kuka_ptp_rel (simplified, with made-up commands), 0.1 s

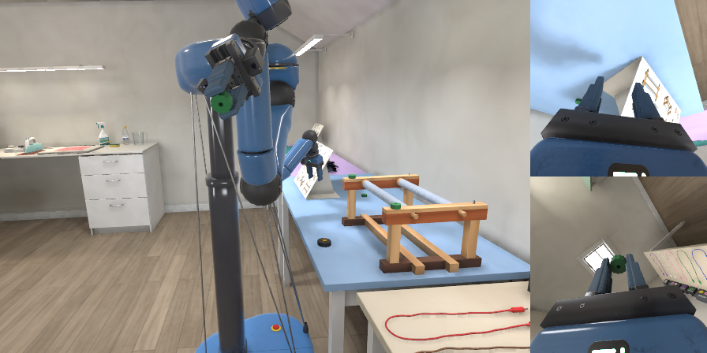R joints 103 52 120 0 -110 -69, -52 -786 1369, -19 -86 -48, 45 36 -82, 28. L joints 33 -9 138 -6 -113 2, 330 406 958, 18 23 -96, -64 77 7, 52. Torso joints 700. Base. Camera -21 -1289 1371, 5 97 -23, 100 -6 -3

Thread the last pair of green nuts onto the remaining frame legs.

R: GRIP(0.0)
L: PTP_REL {A1 -1.93, A2 2.84, A3 -3.78, A4 0.03, A5 -0.45, A6 2.85}
